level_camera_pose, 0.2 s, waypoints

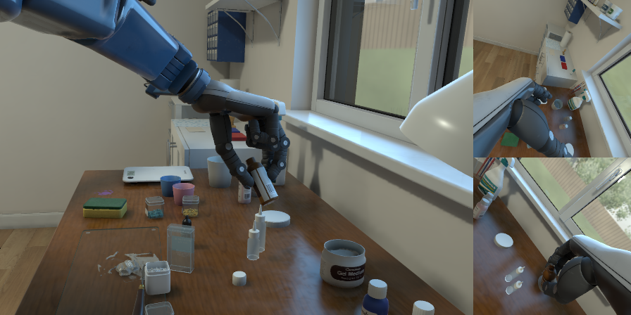R 48 212 782, 32 95 -6, 84 -25 48, 25, tips 21 43 176, 34 91 178, 9 88 178, -14 61 79, -31 59 72. L -224 -88 1093, 81 58 -2, 27 -41 -87, 136, tips 21 15 175, 30 -148 177, 6 -149 178, -18 -150 173, -40 -147 146. Camera 397, 1 23 97, 100 -4 0
R512553445532595494584475548025t500500500i500500500m500500500r500500500l500500500 L444478523581558498527459413136t500500500i500500500m500500500r500500500l500500500

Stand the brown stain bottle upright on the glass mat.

R499552450524597500589478540011t501510498i499496499m500496498l501500500
